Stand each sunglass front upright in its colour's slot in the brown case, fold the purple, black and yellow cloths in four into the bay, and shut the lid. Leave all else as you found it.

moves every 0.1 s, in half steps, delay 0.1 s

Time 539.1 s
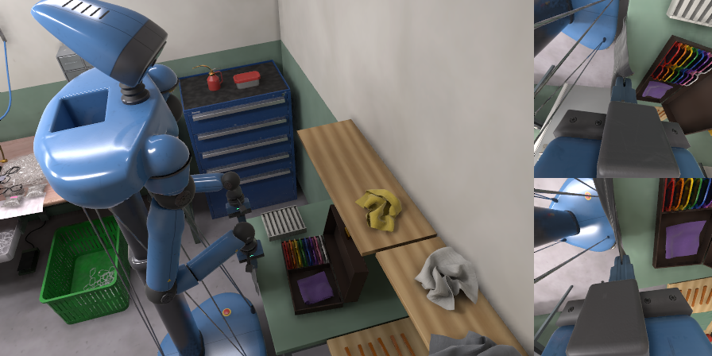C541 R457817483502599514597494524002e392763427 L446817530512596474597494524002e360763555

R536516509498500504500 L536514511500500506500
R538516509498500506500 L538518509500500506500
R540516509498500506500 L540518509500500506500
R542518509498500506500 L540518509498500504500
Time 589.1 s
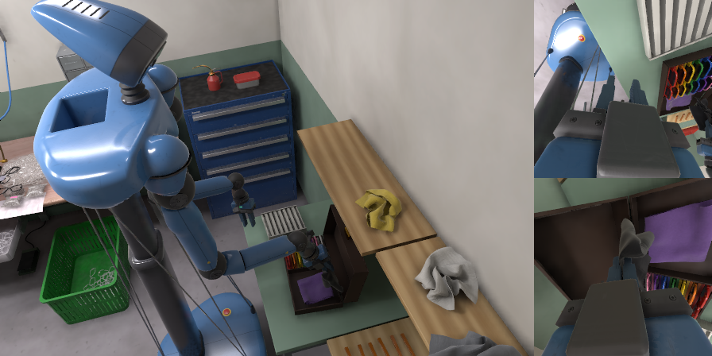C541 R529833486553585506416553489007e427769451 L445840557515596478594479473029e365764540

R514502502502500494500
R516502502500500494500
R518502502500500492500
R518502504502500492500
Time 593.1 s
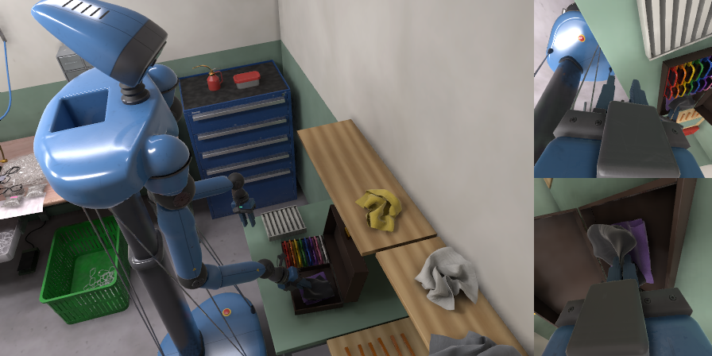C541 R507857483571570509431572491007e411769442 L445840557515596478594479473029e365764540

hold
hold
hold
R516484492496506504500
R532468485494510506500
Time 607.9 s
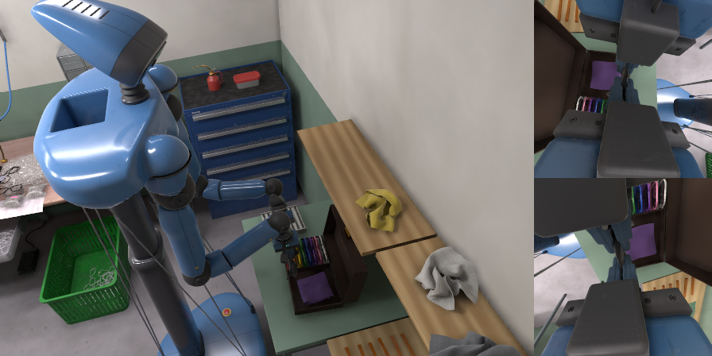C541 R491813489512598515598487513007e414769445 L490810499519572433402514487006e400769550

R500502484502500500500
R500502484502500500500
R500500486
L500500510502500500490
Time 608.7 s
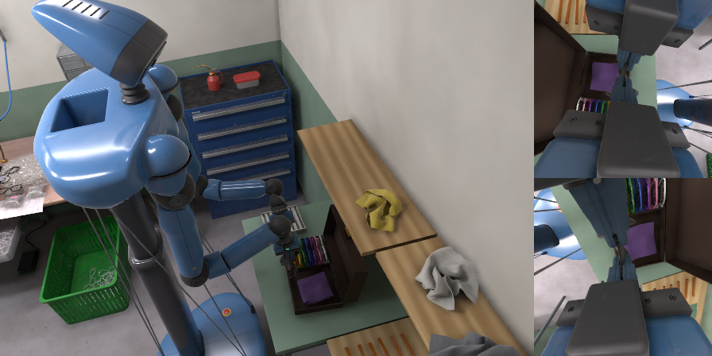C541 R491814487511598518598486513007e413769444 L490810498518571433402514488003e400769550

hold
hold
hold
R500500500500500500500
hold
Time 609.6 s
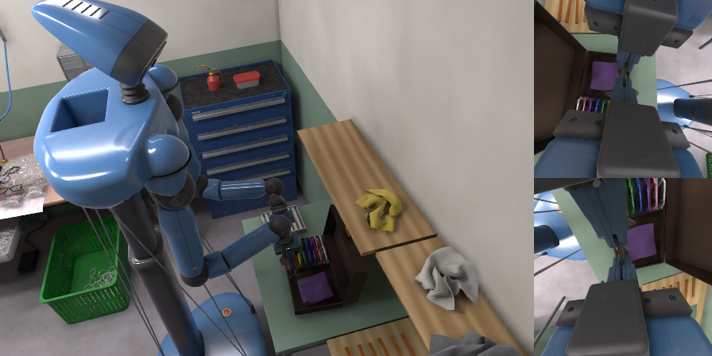C541 R492814488511598518598486513007e413769445 L490810499518572433402514488003e400769550

hold
hold
hold
R500500500
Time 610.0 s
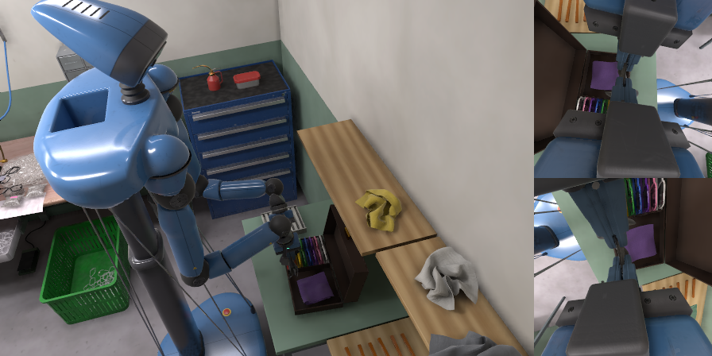C541 R492814488511598518598486513007e413769445 L490810499518572433402514488003e400769550

hold
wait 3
R500498498500500500505
hold
hold
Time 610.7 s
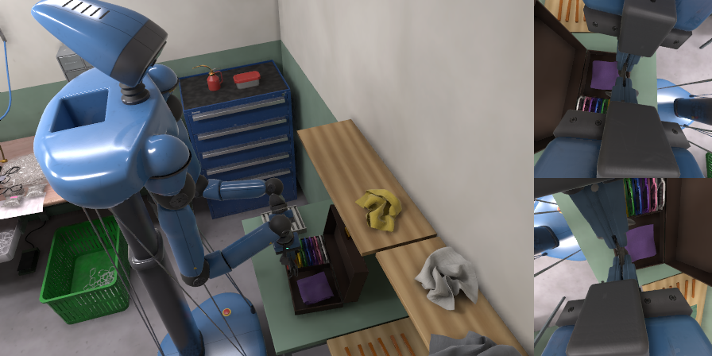C541 R492814489511598518598486513007e413769445 L490810499519572433402514488003e400769550

R498500498
R498500500500500500497
hold
hold
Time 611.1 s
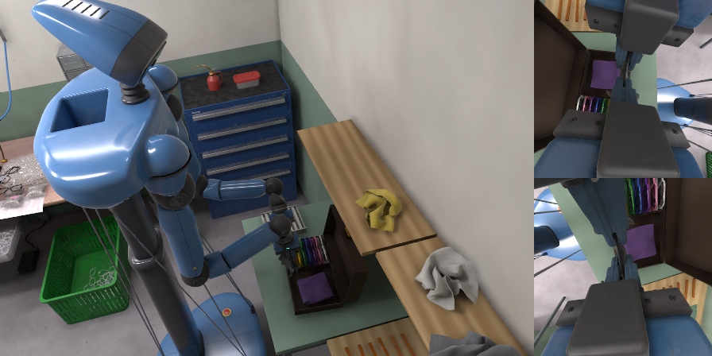C541 R492814488511598518598486513011e413769445 L490810500519572434402514488003e400769550

R500500500500500500497
hold
hold
hold
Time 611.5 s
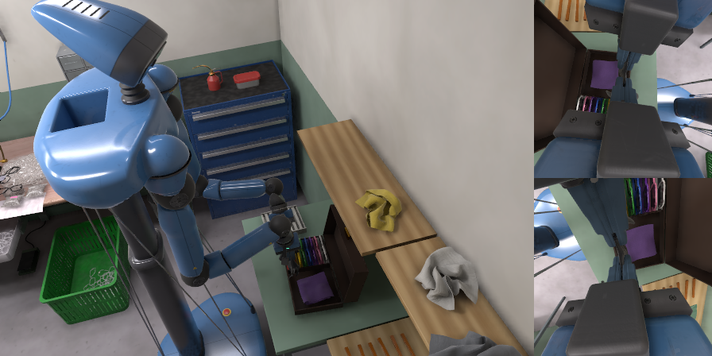C541 R492814488511598518598486513007e413769445 L490810500519572434402514488003e400769550

hold
hold
R500500500500500500505
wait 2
R500498500500500500497
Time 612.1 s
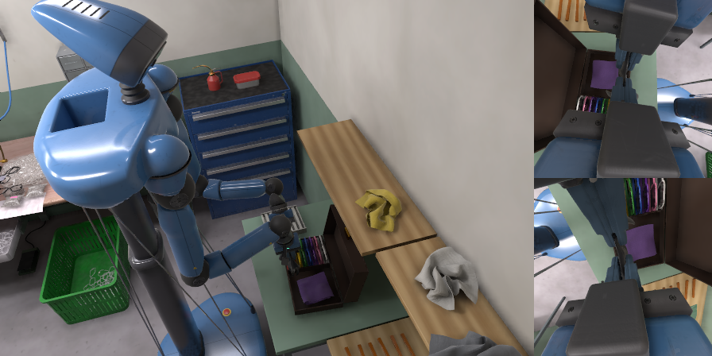C541 R492814488511598518598486513012e413769445 L490810500519572434402514488003e400769550

hold
hold
hold
hold
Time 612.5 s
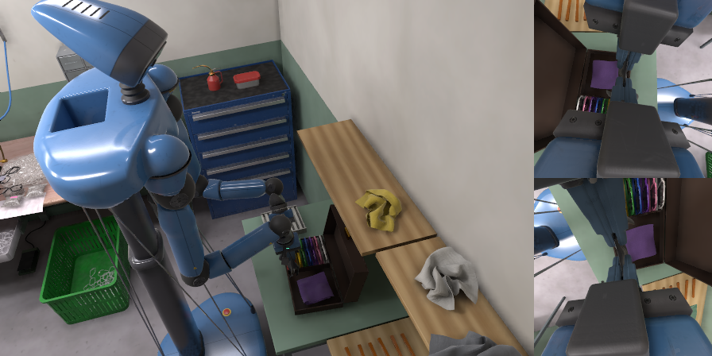C541 R492814488511598518598486513007e413769445 L490810500519572434402514488003e400769550

hold
hold
hold
hold
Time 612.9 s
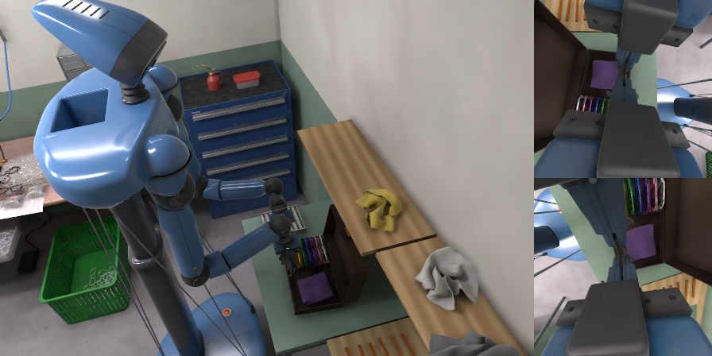C541 R492814488511598518598486513007e413769445 L490810500519572434402514488003e400769550

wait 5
R500500492
R500502480498500500500
R500502476
R500502480
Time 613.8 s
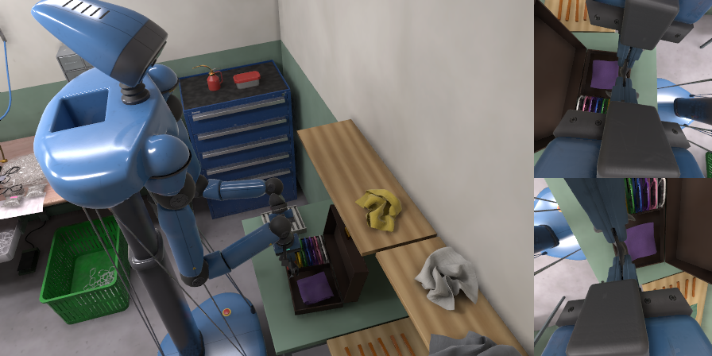C541 R492814486511598517598486513007e412769444 L490810500519572434402514488003e400769550

R502502486
R502502490
R502502490
R502502490
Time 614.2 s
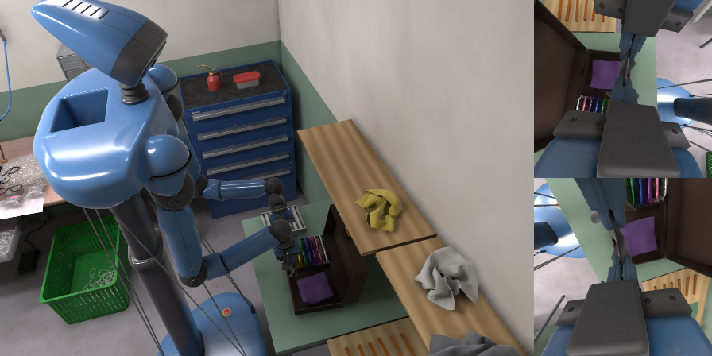C541 R492815483511598517598486513007e411769444 L490810500519572434402514488003e400769550

R500504490
R500504490
R500502488
R502502488
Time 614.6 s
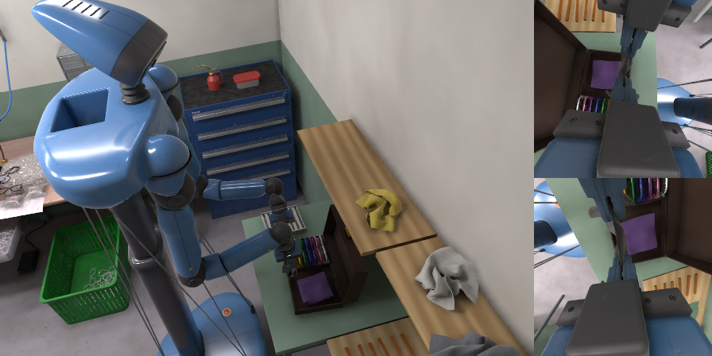C541 R492815480511598517598486513007e410769444 L490810500519572434402514488003e400769550

R502502490
R502502492
R500502494
hold
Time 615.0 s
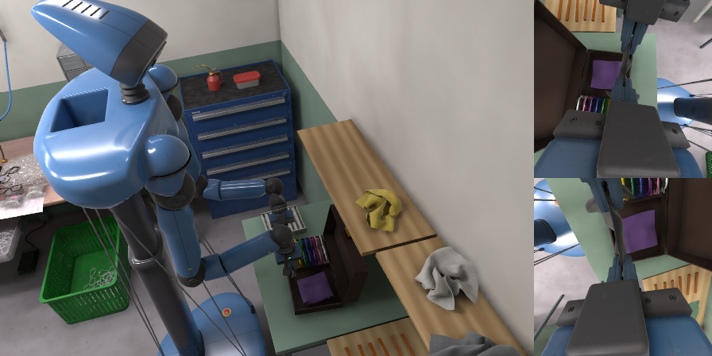C541 R493816478511598517598486513007e410769444 L490810500519572434402514488003e400769550

hold
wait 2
R500500500500502500495
hold
hold
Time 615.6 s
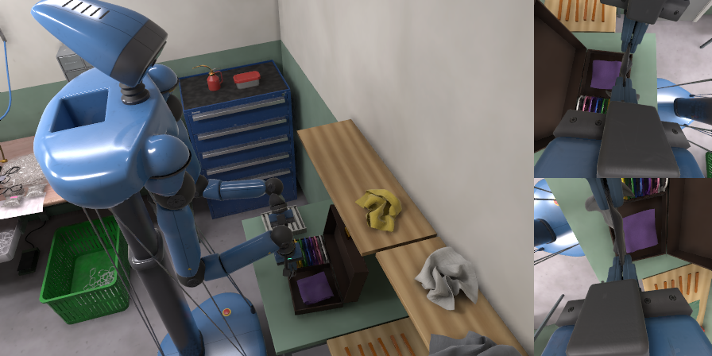C541 R493816478512598517598486512007e410769444 L490810500519572434402514488003e400769550

hold
hold
hold
hold
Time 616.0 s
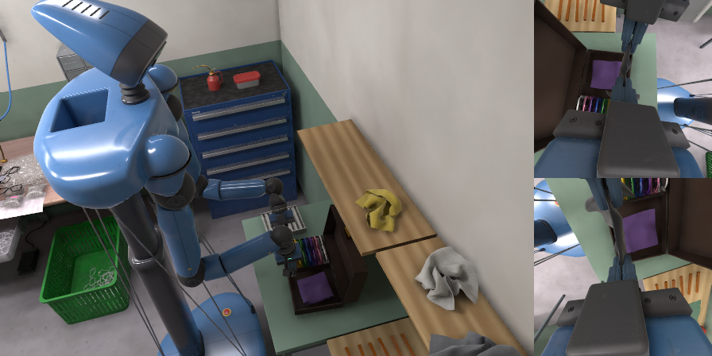C541 R493816478512598517598486512007e410769444 L490810500519572434402514488003e400769550

hold
hold
hold
hold
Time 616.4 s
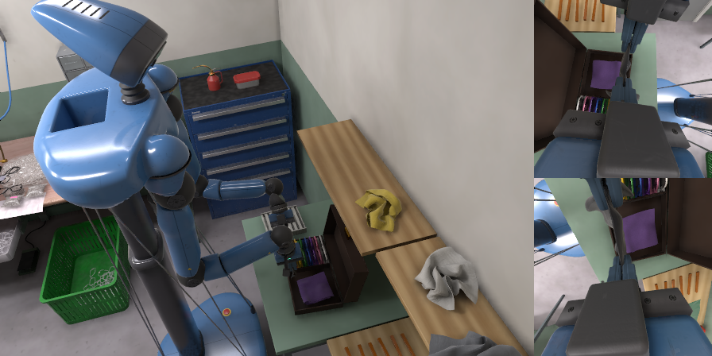C541 R493816478512598517598486512007e410769444 L490810500519572434402514488003e400769550

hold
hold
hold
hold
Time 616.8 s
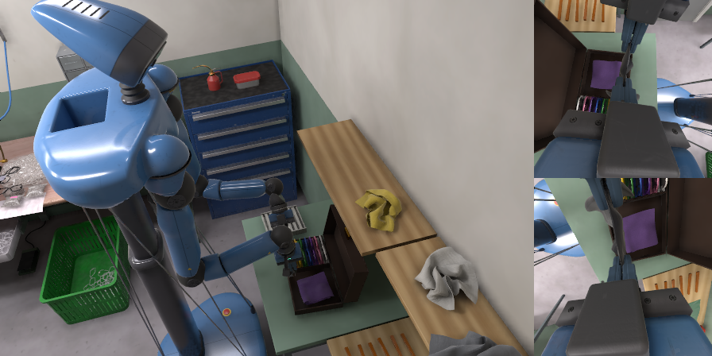C541 R492816478511598517598487512007e410769444 L490810500519572434402514488003e400769550

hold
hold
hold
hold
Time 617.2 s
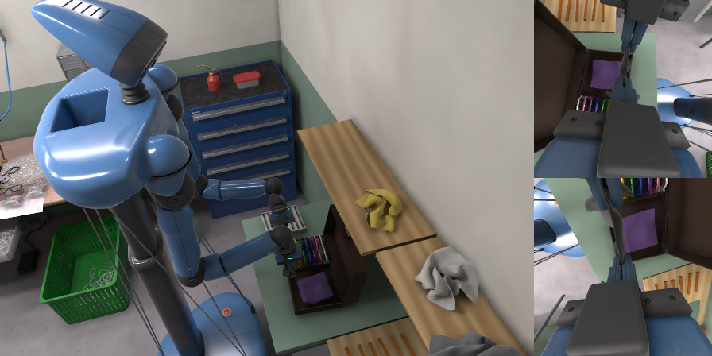C541 R493816478512598517598486512007e410769444 L490810500519572434402514488003e400769550

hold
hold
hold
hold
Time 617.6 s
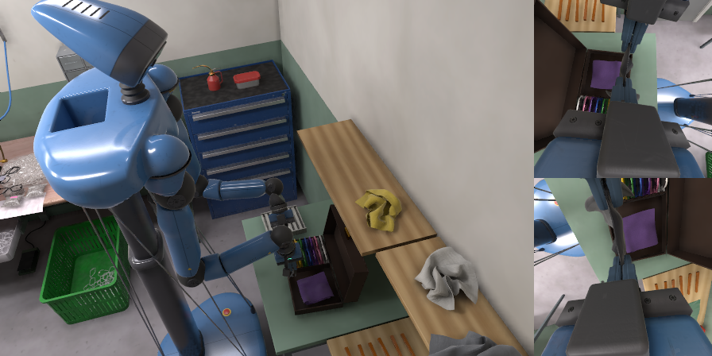C541 R492816478511598517598487512007e410769444 L490810500519572434402514488003e400769550

R508500500500500498500 L506500498502498498500
R516502500500498494500 L514502498504498494500
R522502498502498492500 L520504498506498492500
R524504498502500492500 L522504498508498492500
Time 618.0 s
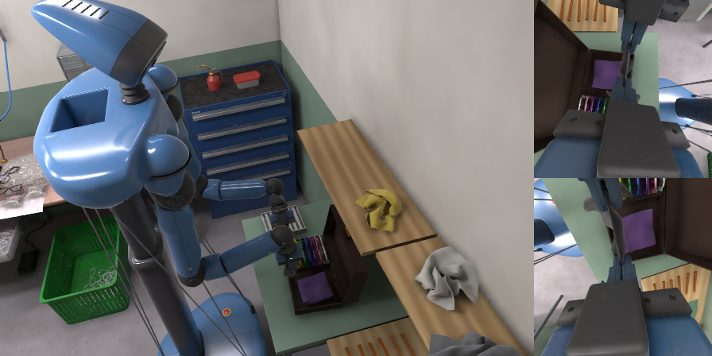C541 R495816478514597517598484513007e411769445 L492810499521573435402517487003e401769550

R528504500502500490500 L524504498508498492500
R530504499502500488500 L526506500508498492500
R532504499502500488500 L528506500508496490500
R534504501504500486500 L530506499508496488500
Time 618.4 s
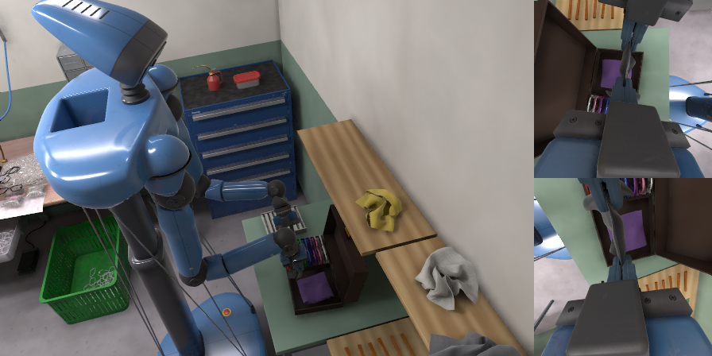C541 R501818478521596519596477513007e412769445 L497811499527575440404524487003e403768549

R534506499502500488500 L532508499510496488500
R534508499502500488500 L532508499510496488500
R536508499502500488500 L534508499510498488500
R538510499502500486500 L534510499510498488500
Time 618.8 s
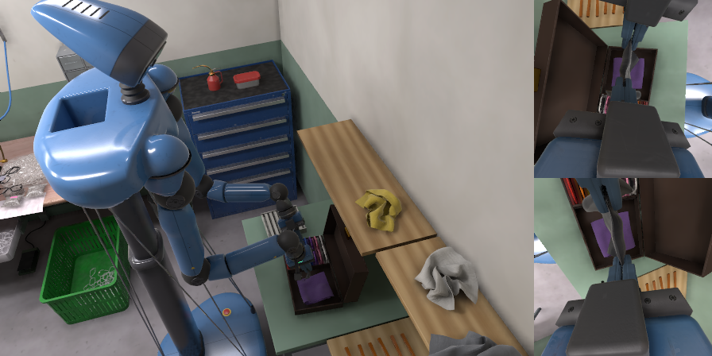C541 R509819478529593520594468512007e415769446 L504813499535577446407533486003e407768548

R538510501502500486500 L534512499508496488500
R538510501502500486500 L534512499508496488500
R536510501502500486500 L534512501510496488500
R536510501504500486500 L534512501510496488500
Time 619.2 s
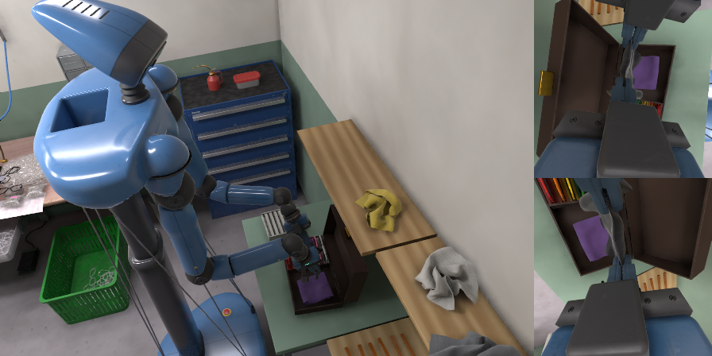C541 R517821478537590521591460512007e417769446 L511816499542577451410541487003e409767547

R538510501504500486500 L534512501508496488500
R536512501502500488500 L532512501508496488500
R534514501502500488500 L532514501508498488500
R534512501502500488500 L532514501506498490500
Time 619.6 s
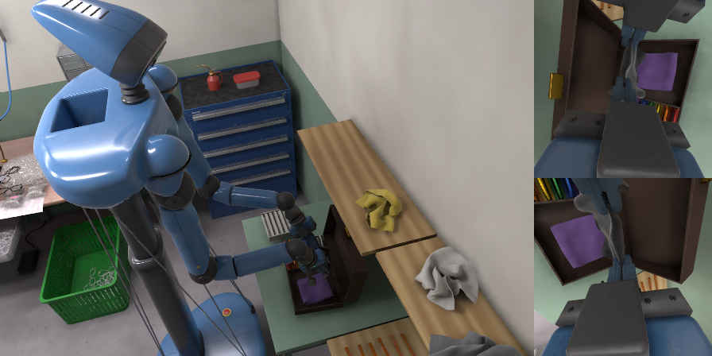C541 R525824478546586523586451511007e420769447 L519819499550576458414550488003e413766545

R532512501500500488500 L530514503506496490500
R530512503500500490500 L528512504506496490500
R528512504502500490500 L526512502506498490500
R526510502502500490500 L524512502506498490500
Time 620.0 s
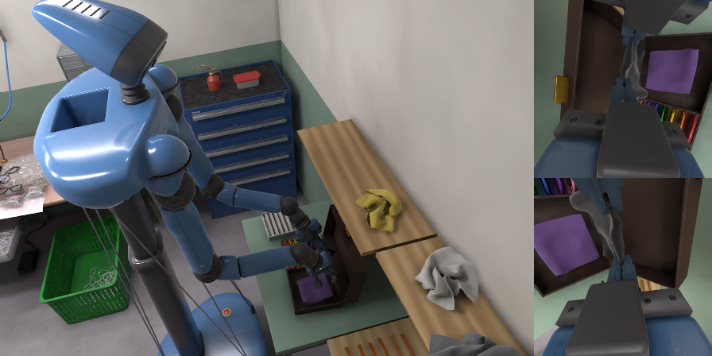C541 R533827479554581524581443511007e424769448 L527822499557573463419558489003e418765543

R524510502502500492500 L522510504506498492500
R522510504502500492500 L520510504504498494500
R520510502500500492500 L518510504502498494500
R514508502500500494500 L516508502502498494500
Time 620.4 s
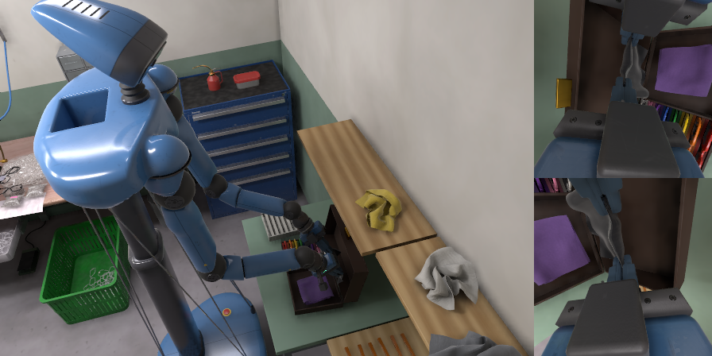C541 R538830479558577525578438510007e427769449 L531825500561571466422562490003e421764542

R508502502 L508504502
hold
hold
L500500500
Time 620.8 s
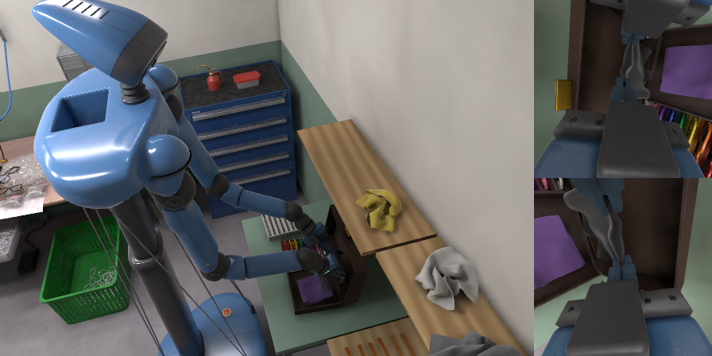C541 R540831480560576525576436510007e428769449 L533826500563570467424564490003e422763542

R500500500 L500500500
hold
hold
hold
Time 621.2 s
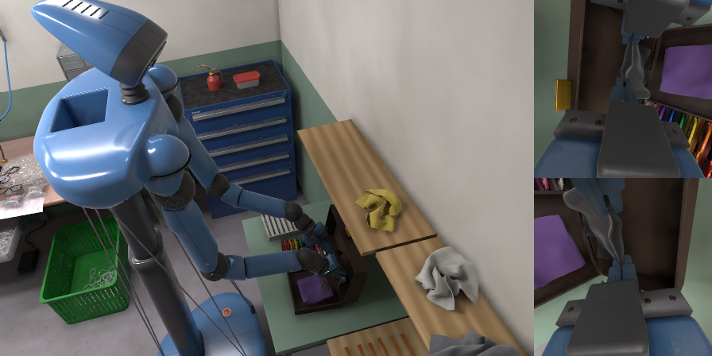C541 R540831480560576525576436510007e428769449 L533826500563570467424564490003e422763542

hold
hold
hold
hold
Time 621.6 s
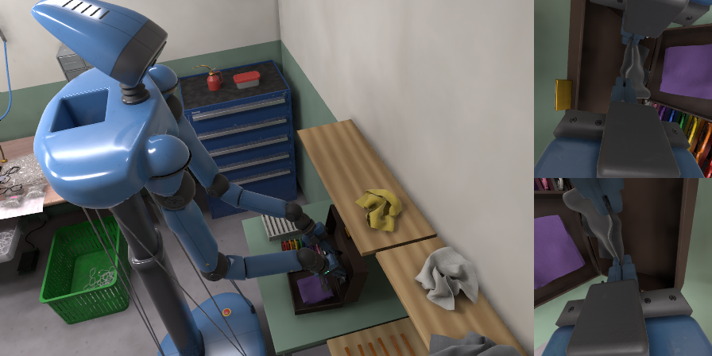C541 R540831480560576525576436510007e428769449 L533826500563570467424564490003e422763542

hold
R494496498502498504500 L494494498502500502500
R488492498506496508500 L486488496502498506500
R484490500508494510500 L482484494502498508500
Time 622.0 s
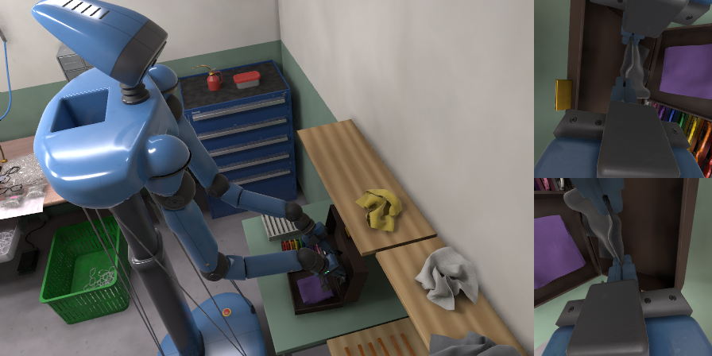C541 R540831480559576526577437510007e428769449 L533826500563571467423563490003e422763542

R482492500508494510500 L482482494502498510500
R480492500510492510500 L482482494502498510500
R480492500512492512500 L482482494504498510500
R482492502512492512500 L482482494506496510500
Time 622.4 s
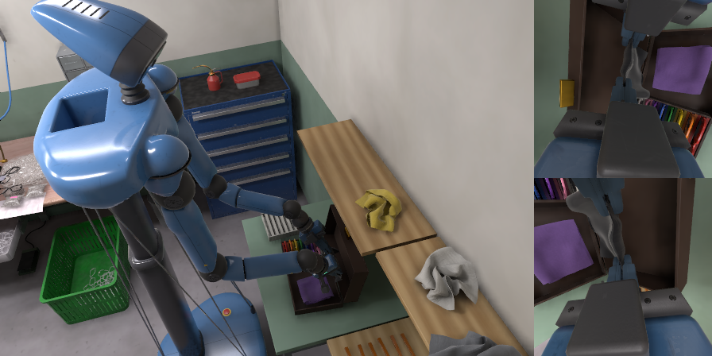C541 R535829479551579535581443510007e427769448 L528822499557576470419557490003e420764542

R482490502514492512500 L482482494506496510500
R480492502516492512500 L480482492506496512500
R480494502516490512500 L480482492508496512500
R480494504516490512500 L480482492510496512500
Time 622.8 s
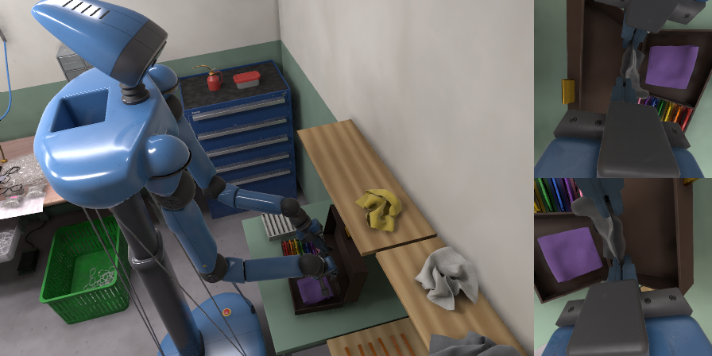C541 R531827480541578547586449509007e428769447 L524818497552582476414551489003e419764540

R482494504518490512500 L482482492510494510500
R482496504518490512500 L484484494510494510500
R482496504518490512500 L482484494512494512500
R482496504518492512500 L482484494512494512500
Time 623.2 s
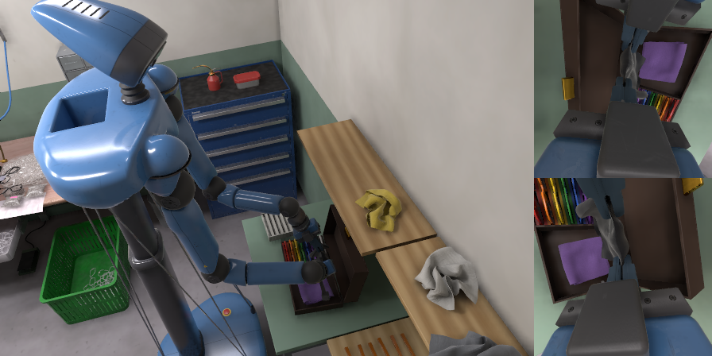C541 R527826481532575559589455510007e430768447 L520814496546587483411545490003e420764539

R484498506518492512500 L484484492512494510500
R484498506518490510500 L484486492512494510500
R484498506518490510500 L484486494512494510500
R484498506518492510500 L486488494512494510500
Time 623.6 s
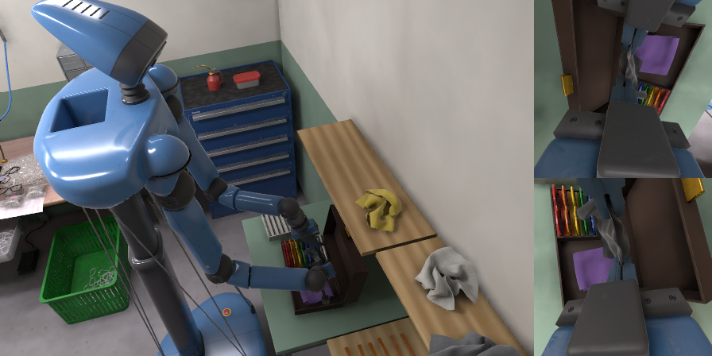C541 R524825482521568571591461510007e433768446 L517811495540591494409539489003e422762535

R486498506518492510500 L486488494512494510500
R486500504518492510500 L486488494512494510500
R486500506518492510500 L488488494512494508500
R488500506516492508500 L490490494512496508500
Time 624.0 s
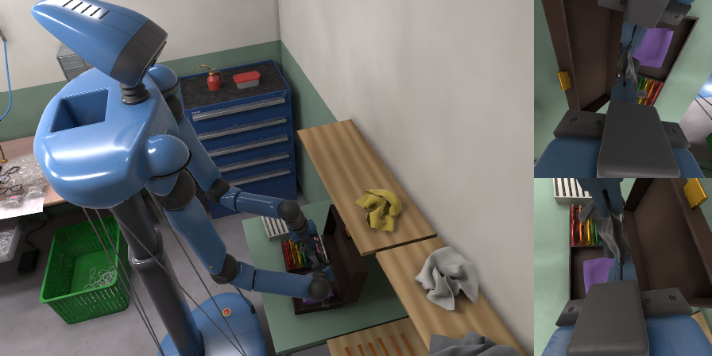C541 R520825483511557582594467511007e439767444 L513808493533594506406533488003e426760530

R488500504514494508500 L488492496510496508500
R490500504512494508500 L490490496510496506500
R490500506512494506500 L490492496510496506500
R492498504512494504500 L492492498508496506500
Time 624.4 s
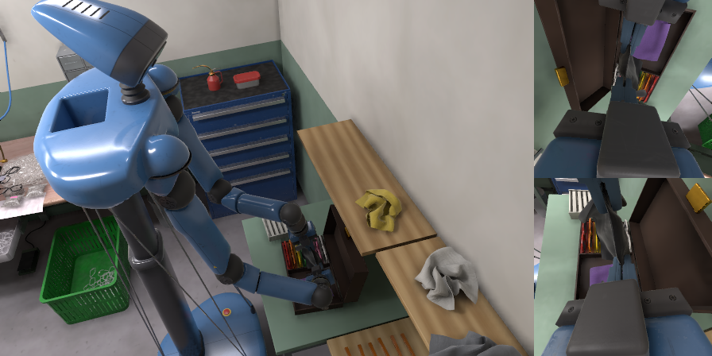C541 R518825485503548588595471512007e443766443 L511806492528595515405530488003e428758527

R494498502510496504500 L494494498506496504500
R496500502 L496498498
hold
hold
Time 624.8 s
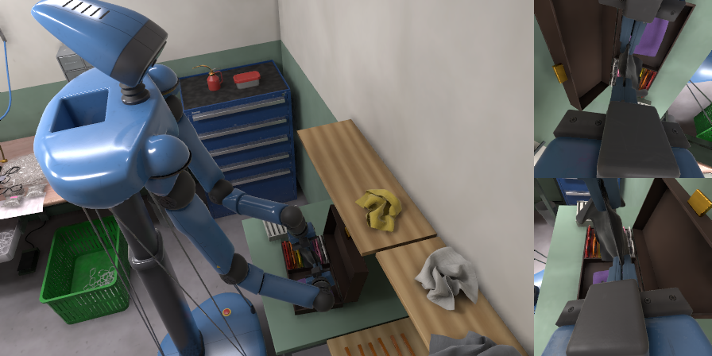C541 R516825485500543591595472513007e445765443 L510805492525595519405528487003e429757526

hold
hold
hold
hold
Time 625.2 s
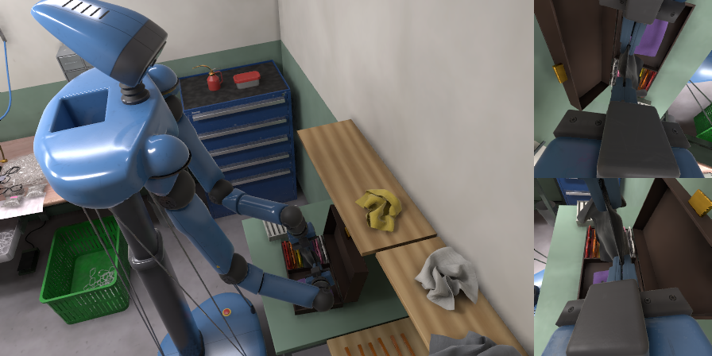C541 R516825485500543590595472513007e445765443 L510805492525595519405528487003e429757526

hold
hold
hold
hold
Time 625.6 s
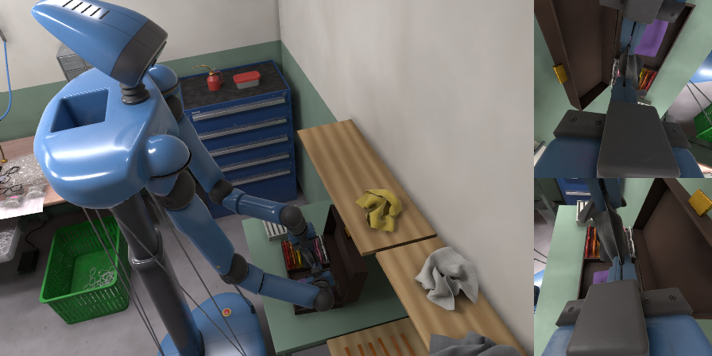C541 R516825485500543590595472513007e445765443 L510805492525595519405528487003e429757526

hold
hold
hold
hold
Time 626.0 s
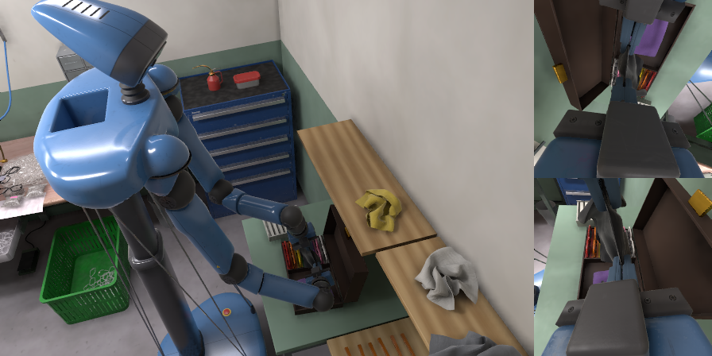C541 R516825485500543590595472513007e445765443 L510805492525595519405528487003e429757526

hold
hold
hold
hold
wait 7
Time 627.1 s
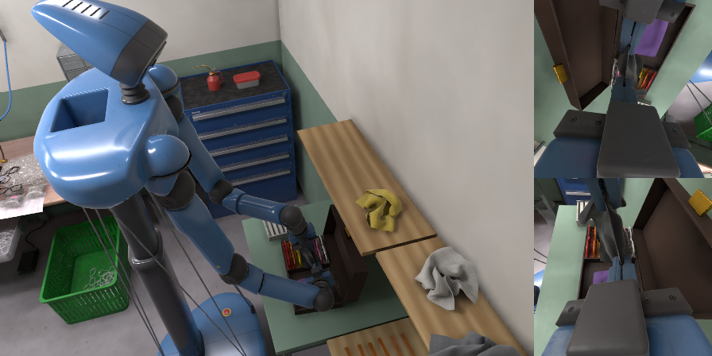C541 R516825485500543590595472513006e445765443 L510805492525595519405528487003e429757526

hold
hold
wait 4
R500500500500500502515
R500500500500500502505
